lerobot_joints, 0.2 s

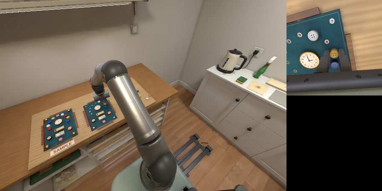R joints 0 47 8 84 -8 49 20, 636 59 37, 0 0 -100, -16 -99 0, 20. Torso joints 487. Base. Camera 0 105 700, 58 -39 -72, -56 -83 0
{"j1.pos": -0.2, "j2.pos": 47.1, "j3.pos": 8.2, "j4.pos": 84.4, "j5.pos": -7.6, "j6.pos": 49.0, "j7.pos": 19.9, "grip.pos": 18, "t1.pos": 486.7, "forward.pos": 0.0, "left.pos": 0.0, "turn_left.pos": 0.0}

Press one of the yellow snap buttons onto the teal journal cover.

{"j1.pos": -0.3, "j2.pos": 47.9, "j3.pos": 8.1, "j4.pos": 84.4, "j5.pos": -7.7, "j6.pos": 48.1, "j7.pos": 19.9, "grip.pos": 0, "t1.pos": 486.7, "forward.pos": 0.0, "left.pos": 0.0, "turn_left.pos": 0.0}
